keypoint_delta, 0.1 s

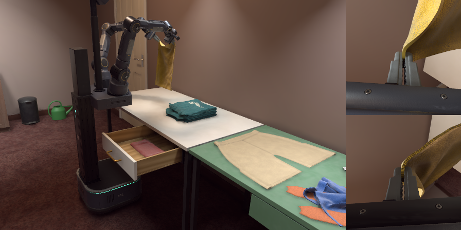R 6 165 2216, 22 54 81, -53 77 -36, 3. L -123 164 2405, 63 64 43, -53 77 -36, 3. Base. Camera 1491, 1 33 94, 100 -2 0

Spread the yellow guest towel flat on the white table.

R500500500498503498503497502 L500500500502496502498503498 B500500500
